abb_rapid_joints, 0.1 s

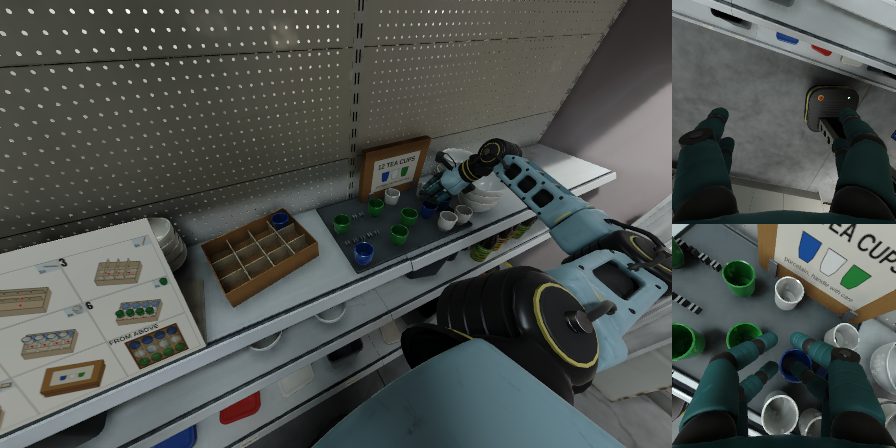R joints 117 119 -106 87 -84 66 -141, 353 -672 121, 59 -1 -81, 23 -96 18, 12, tips 18 -14 131, 19 14 131, -19 15 131, -19 -14 131. L joints 128 103 -120 120 -93 101 -71, 341 439 125, 0 0 -100, 0 -100 0, 112, tips 19 66 131, 19 -66 131, -19 -66 131, -19 66 131. Torso joints 788. Base. Head -42 43. Camera 112 -56 543, 54 -49 -69, -67 -74 0
T_ROB_R: MoveAbsJ [117.1,118.9,-106.3,86.8,-84.3,65.6,-141.1], vmax, fine, tool0;
T_ROB_R: g_MoveTo 11.7;
T_ROB_R: Set_thumb [18.5,-14.0,130.7];
T_ROB_R: Set_index [18.6,14.0,130.9];
T_ROB_R: Set_middle [-18.6,14.7,130.6];
T_ROB_R: Set_ring [-18.6,-14.2,131.2];
T_ROB_L: MoveAbsJ [127.9,103.2,-119.7,119.8,-93.3,100.5,-71.5], vmax, fine, tool0;
T_ROB_L: g_MoveTo 111.7;
T_ROB_L: Set_thumb [18.6,66.1,131.0];
T_ROB_L: Set_index [18.6,-66.1,131.0];
T_ROB_L: Set_middle [-18.6,-66.1,131.0];
T_ROB_L: Set_ring [-18.6,66.1,131.0];
Set_torso [788.0];
Set_base [0.0,0.0,0.0];
Set_head [-42.0,43.3];

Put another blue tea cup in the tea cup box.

T_ROB_R: MoveAbsJ [117.7,119.5,-109.7,85.6,-84.4,62.7,-142.5], vmax, fine, tool0;
T_ROB_R: Set_index [18.6,14.1,130.9];
T_ROB_R: Set_middle [-18.6,14.9,129.8];
T_ROB_R: Set_ring [-18.6,-14.6,130.7];
T_ROB_L: MoveAbsJ [127.9,103.2,-119.7,119.9,-93.4,100.4,-71.5], vmax, fine, tool0;
Set_base [-0.1,-0.1,0.0];
